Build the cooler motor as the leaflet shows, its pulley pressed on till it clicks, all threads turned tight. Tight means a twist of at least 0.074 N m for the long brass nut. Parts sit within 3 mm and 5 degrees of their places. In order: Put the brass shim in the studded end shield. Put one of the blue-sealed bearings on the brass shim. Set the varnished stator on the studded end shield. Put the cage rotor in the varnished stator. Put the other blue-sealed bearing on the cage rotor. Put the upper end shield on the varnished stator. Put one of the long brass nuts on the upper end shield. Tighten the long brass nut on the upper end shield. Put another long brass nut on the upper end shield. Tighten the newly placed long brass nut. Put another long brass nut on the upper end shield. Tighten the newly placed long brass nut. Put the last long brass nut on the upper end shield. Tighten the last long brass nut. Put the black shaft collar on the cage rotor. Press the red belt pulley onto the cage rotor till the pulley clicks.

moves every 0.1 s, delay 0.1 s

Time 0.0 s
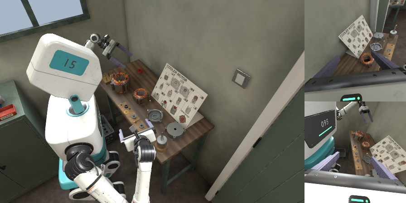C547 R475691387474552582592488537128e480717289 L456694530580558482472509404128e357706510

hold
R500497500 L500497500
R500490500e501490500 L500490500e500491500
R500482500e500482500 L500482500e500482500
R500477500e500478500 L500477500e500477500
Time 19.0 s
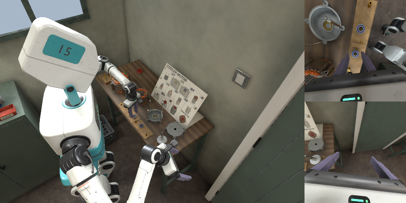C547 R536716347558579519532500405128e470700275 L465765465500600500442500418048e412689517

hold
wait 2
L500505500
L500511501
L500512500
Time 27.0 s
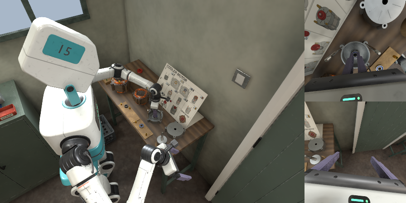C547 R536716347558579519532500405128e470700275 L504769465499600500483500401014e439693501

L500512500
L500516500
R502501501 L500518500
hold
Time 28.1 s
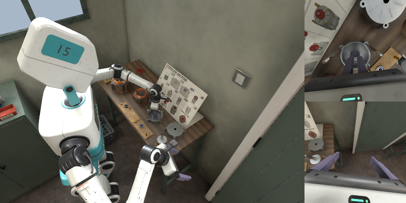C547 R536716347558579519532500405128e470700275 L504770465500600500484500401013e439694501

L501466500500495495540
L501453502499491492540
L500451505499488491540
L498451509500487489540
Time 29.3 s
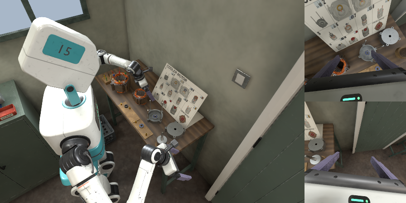C547 R536716347558579519532500405128e470700275 L495729485538592513532500405128e409679520

L477516541505486490500
L479519539505488491500
L480521535505489492500
L486522525504492494500
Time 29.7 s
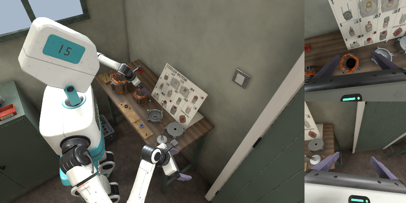C547 R536716347558579519532500405128e470700275 L485735503547584528550500414128e388675523

L492523514503495496500
L497518507502497498500
L499512502
L500506500
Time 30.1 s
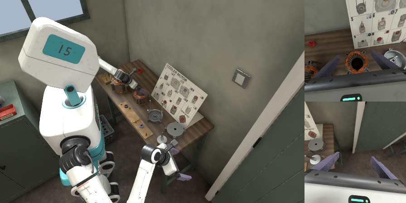C547 R536716347558579519532500405128e470700276 L480743510550579535558500418128e383675522

hold
hold
hold
hold
L500506500
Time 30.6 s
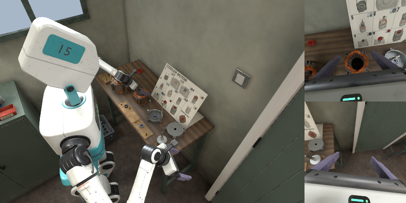C547 R536716347558579519532500405128e470700276 L481745511550579536558500419128e383675522

L500514500
L500524500
L500531500
L500533500e509510499
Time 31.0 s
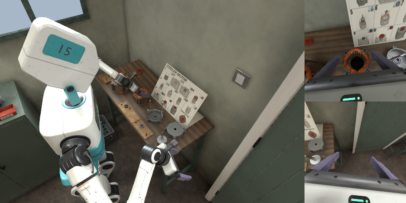C547 R536716347558579519532500405128e470700276 L481753511550579536558500419128e384677522

L500531500
L500522500
L499514500
L499506500
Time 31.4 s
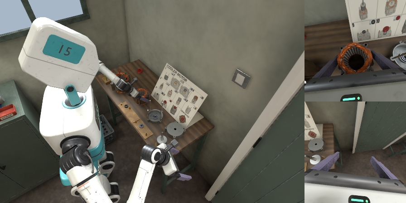C547 R536716347558579519532500405128e470700276 L481765511550579536558500418128e387681522

L500502500
hold
L500500500500500500460
L500500500500500500460
L500500500500500500460
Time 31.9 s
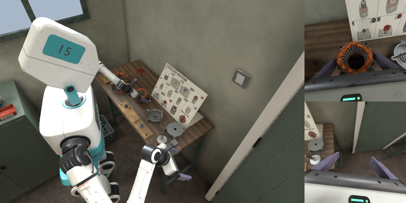C547 R536716347558579519532500405128e470700276 L480766511550579536558500418127e388682522

L500500500500500500460
L500500500500500500490
L500500500500500500490
L500500500500500500490
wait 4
L500497500
L500494500
L500487500500501500500
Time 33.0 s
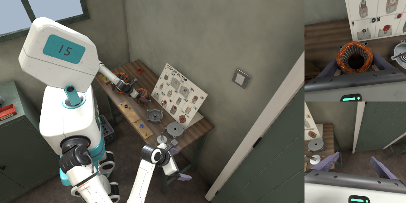C547 R536716347558579519532500405128e470700276 L481766511550579536558500418112e388682522

L501479500500502500500
L503468499500504500500
L506458496501506498500
L505447492501508497500
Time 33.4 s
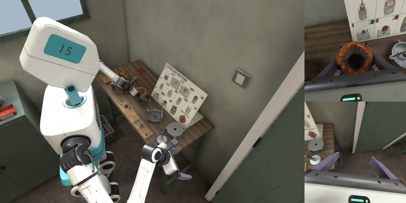C547 R536716348558580519532499405128e470700276 L480761511550580533554500416112e386680522

L505445489501510498500
L509445486501513498500
L513448480501515498500
L519448472501516498500
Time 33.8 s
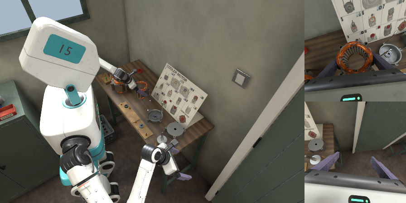C547 R536716348558580519532499405128e470700276 L483742506555580524539500408112e380672522

L522451465501516498500
L526459458500517497500
L528466454500518498500e532506502
L529474452500517498500e539507500
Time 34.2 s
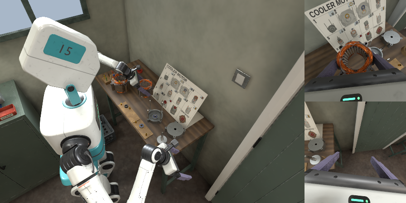C547 R536716348558580519532499405128e470700276 L491729493559580511518500402112e386673523

L529478452500516498500e542509497
L526485454500514498500e541510494
L524488459500512498500e538509492
L517496470500509498500e526507493
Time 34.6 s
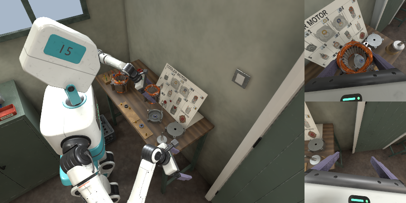C547 R537716347558580519532499405128e470700276 L505724471560580495492500400112e404678521

L509503481499506498500e511507496
L502505493500503499500e502504499
L499500498
L499493501
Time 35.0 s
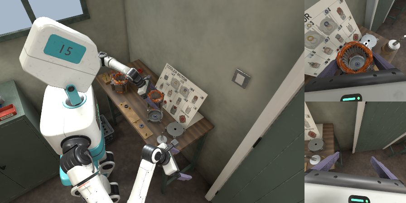C547 R537716348557580519532499405128e470700276 L509730464559580490484500401112e412682519

hold
hold
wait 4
L500487499
L500485499
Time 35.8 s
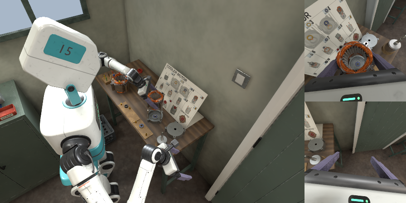C547 R537716347557580519532500405128e470700276 L509730464559580490484500401112e412682519

L500484499
L499486499
hold
hold
L499493499500500498500
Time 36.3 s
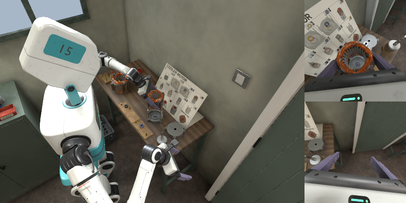C547 R537716347557580519532500405128e470700276 L509729464559580490484500401112e412682519

L499497499499500497500
L498502499
L499502500500500498500
L499501499e499500500
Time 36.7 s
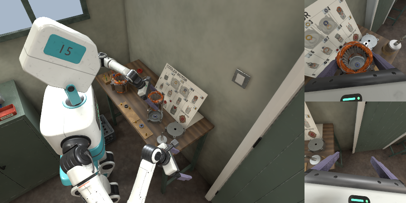C547 R537716347557580519532500405128e470700276 L509732464561579490484500401112e411684519

L499499499e499500500
L498497499e499500500
L498496499e499499500
Le500498500
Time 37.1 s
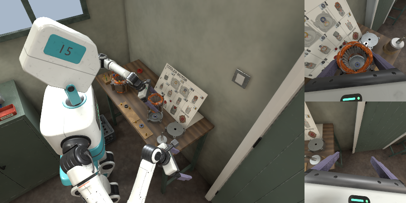C547 R537716347558580519532500405128e470700276 L509737463561578490484500401112e410685519

L499490500
hold
hold
L499494499
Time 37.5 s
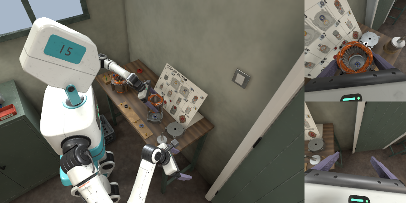C547 R537716347557580519532500405128e470700276 L509738464561579490484500401112e410685519

L499500499
L498509499
L499516500e499505498
L498520500e499508497
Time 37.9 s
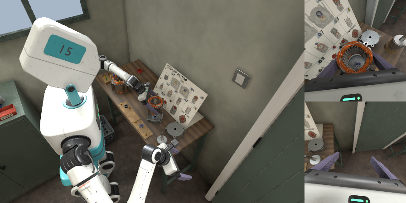C547 R537716347557580519532500405128e470700276 L509743464561578490484500401112e410687518

L498520499e500509496
L498517499e499508497
L499513499e501505497
L499507499e500504498
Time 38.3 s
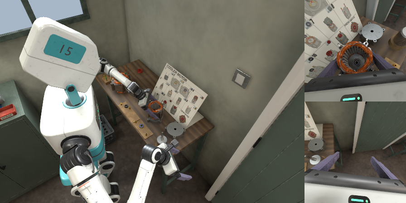C547 R537716348557580519532500405128e470700276 L509757464561578490484500401112e410692517

L499502499e501502498
L499497499e500501499
L499496499e501500499
L499493499e501499499
